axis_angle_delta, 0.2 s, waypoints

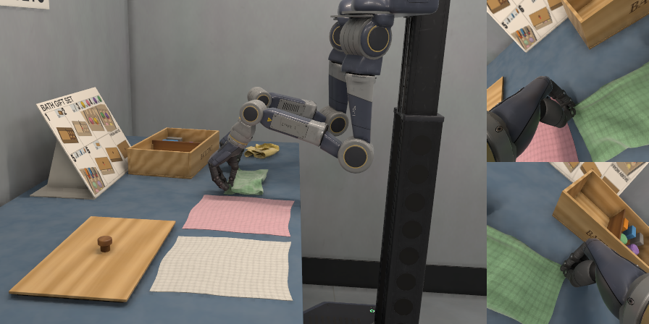R 444 -83 29, -17 9 -98, 98 1 -17, 0, tips 13 43 122, 21 46 124, 2 47 125, -13 47 122, -28 49 109. L 443 141 29, -17 -8 -98, -99 0 17, 0, tips 17 -35 123, 21 -48 125, 6 -45 124, -13 -47 122, -27 -49 109. Base. Camera 262 1563 475, 9 -96 -26, -100 -10 2

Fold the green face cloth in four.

right position: 0.2 0.0 -0.3; rotation: 0.60 -0.80 0.07 0.1; thumb: 0.7 2.6 -1.4; index: -0.3 -1.8 -0.9; middle: 0.3 -1.0 -0.6; little: 0.0 0.0 0.0
left position: 0.1 0.0 -0.3; rotation: -0.10 -0.99 0.13 0.1; gripper: 0.0; thumb: 0.2 -3.1 -1.5; index: -0.3 1.9 -1.0; middle: -0.1 0.8 -0.5; ring: 0.0 -0.1 0.0; little: 0.0 -0.1 0.0
base: 0.0 0.0 0.0
